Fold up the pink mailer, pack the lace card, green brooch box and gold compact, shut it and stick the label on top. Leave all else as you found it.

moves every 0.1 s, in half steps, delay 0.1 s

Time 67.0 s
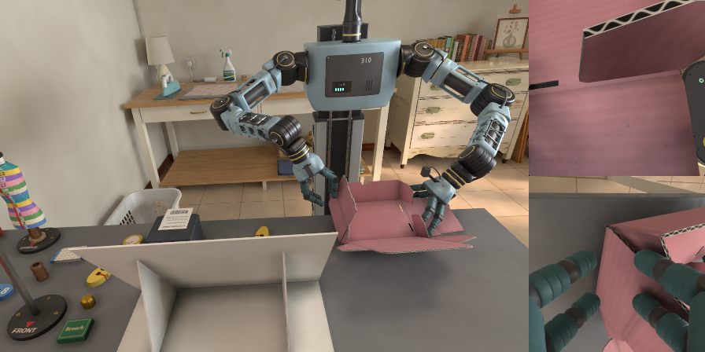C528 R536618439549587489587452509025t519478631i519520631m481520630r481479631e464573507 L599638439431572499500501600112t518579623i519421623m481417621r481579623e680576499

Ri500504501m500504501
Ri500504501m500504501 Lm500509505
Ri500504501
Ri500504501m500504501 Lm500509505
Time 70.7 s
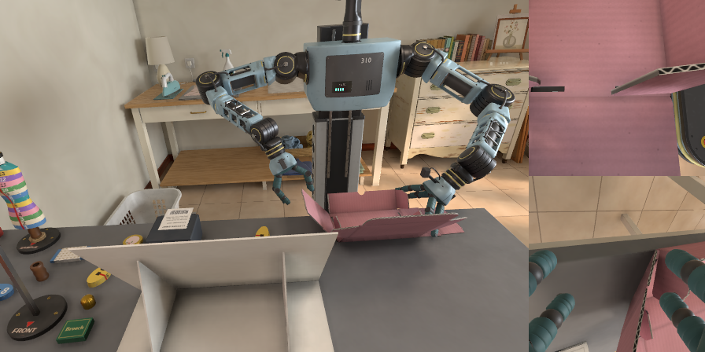C528 R520626459541586470591463518074t519452631i519542631m481542631r481458631e449557533 L599638439431572500500500600112t518594613i519405613m481403610r481593614e680576499

R611446471540510537500 Lm500502502
R608458447533508535500t500502500
R606470427525504534500
R604480413520502531500
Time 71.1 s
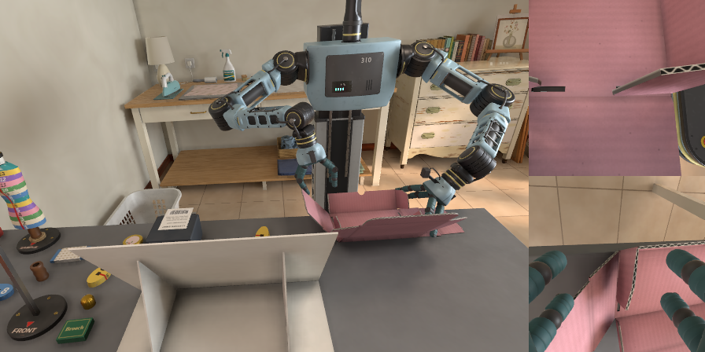C528 R539618453520597490598480506069t519457631i519542631m481543631r481458631e468577505 L599638439431572500500500600112t518594613i519405613m481405613r481594613e680576499

R600486404516500532500
R594500405513502528500
R587516412511502524500
R570546430505500517500
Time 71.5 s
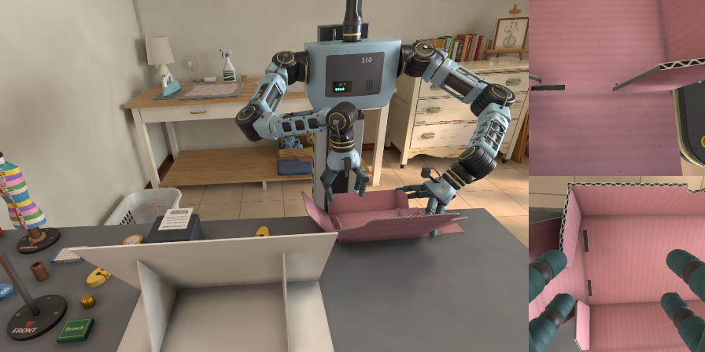C528 R552618439506600499600494504069t519457631i519542631m481543631r481458631e487577489 L599638439431572500500500600112t518594613i519405613m481406613r481594613e680576499

R552574450502500510500
R533590467
R517592483
R507586493
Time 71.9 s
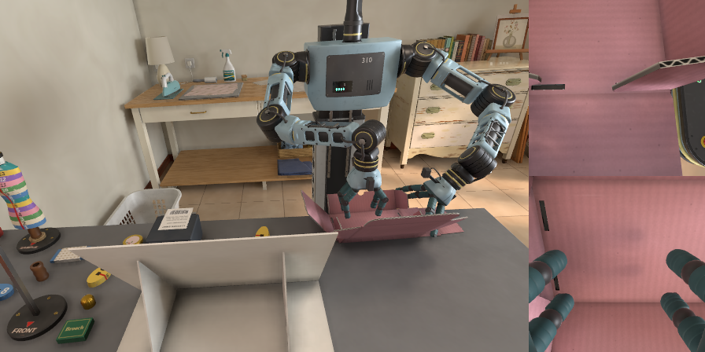C528 R560629431500600502600500504069t519457631i519542631m481543631r481458631e503577482 L600638439431572500500500600112t518594613i519405613m481406613r481594613e680576499

R502578498 L500498502
R500556502 L516490499500502500500
R498532502 L538480495500506498500
L565480480499516496500
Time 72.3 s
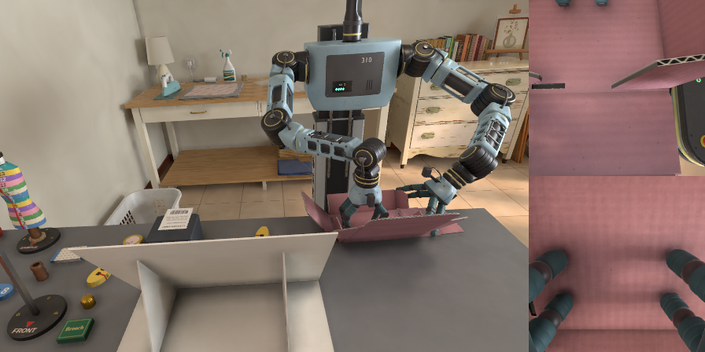C528 R561638430500600500600500504069t519457631i519542631m481542631r481457631e507580484 L601637439431572501500500600112t518594613i519405613m481406613r481594613e680576499

L584488460501528494500
L584498437503538495500
L571502422502542498500
Ri500501501m500502501 L547500434502534500500
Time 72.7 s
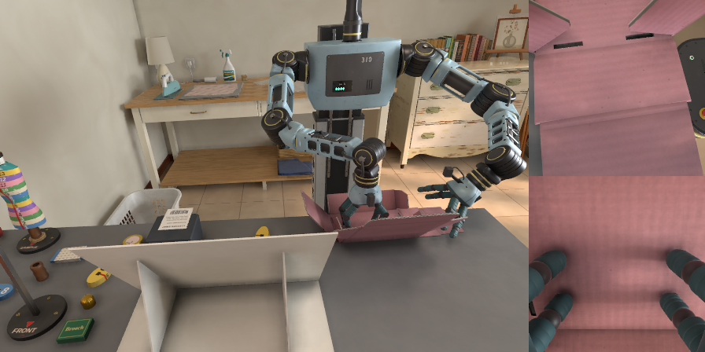C528 R561638430500600500600500504069t519457631i519542631m481542631r481457631e507580484 L615636431434574513518499598112t518594613i519405613m481405613r481594613e675575493

hold
Rt499500501 L507498484
L501500496500504498500
Rm500502500r500500501
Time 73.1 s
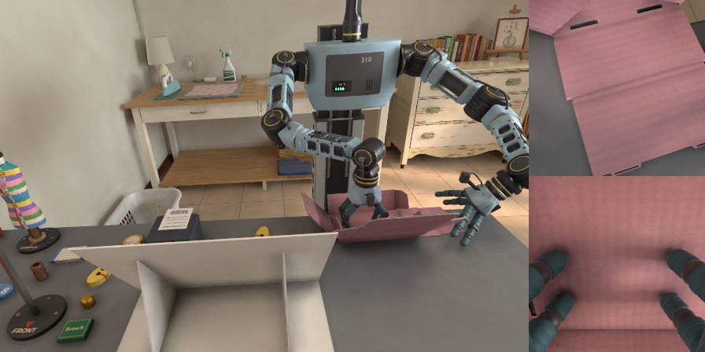C528 R561638430500600500600500504069t519457631i519543631m481542631r481457631e507580484 L618636427435574519527499596112t518594613i519405613m481405613r481594613e668574488

hold
hold
Rm500503500 L464508494498500498500
L433516490498502498500
